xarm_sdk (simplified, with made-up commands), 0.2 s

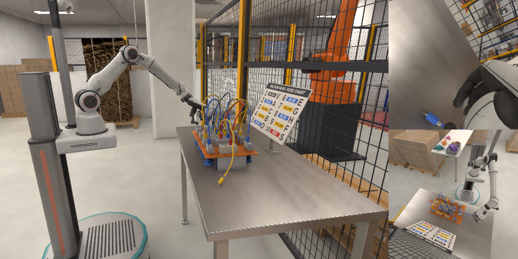R 747 67 948, -10 -39 -92, 97 -26 1, 17, tips 24 39 155, 24 94 157, 9 62 105, -14 57 94, -31 55 84. Base. Camera 205 -1385 1368, 31 91 -28, 95 -32 -1
arm.set_servo_cartesian([747.2, 67.1, 947.6, 179.6, 23.5, 75.0])
arm.set_gripper_position(106)
arm.move_thumb(24.2, 39.5, 154.8)
arm.move_index(24.2, 93.8, 156.6)
arm.move_middle(8.7, 61.7, 105.1)
arm.move_ring(-13.9, 57.4, 94.0)
arm.move_little(-30.6, 55.4, 84.3)
base.move(0.0, 0.0, 0.0)

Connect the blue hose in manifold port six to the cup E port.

arm.set_servo_cartesian([745.0, 64.9, 923.0, 179.5, 22.0, 69.3])
arm.set_gripper_position(105)
arm.move_thumb(24.2, 39.4, 154.9)
arm.move_index(24.3, 94.1, 156.4)
arm.move_middle(9.1, 61.7, 105.2)
arm.move_ring(-14.0, 57.3, 93.6)
arm.move_little(-30.4, 55.4, 84.3)
